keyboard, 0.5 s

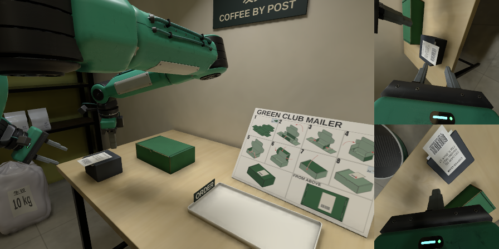R -284 287 738, -3 99 13, -20 -14 97, 0. L -466 304 687, 52 65 56, -44 76 -48, 44. Base. Camera 436, 0 27 96, 100 1 0

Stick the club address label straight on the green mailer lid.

L> d6 f6 w6 i1 l1
